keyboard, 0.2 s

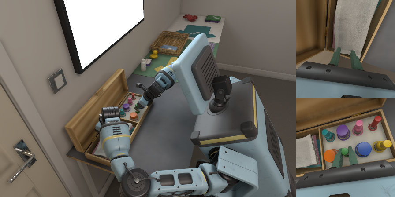R -83 824 904, -55 81 20, 35 1 94, 18. L -217 783 607, -23 97 9, 91 25 -33, 31. Base. Camera 899, -1 64 77, 100 2 0

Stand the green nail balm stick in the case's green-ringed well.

R> f3 x4
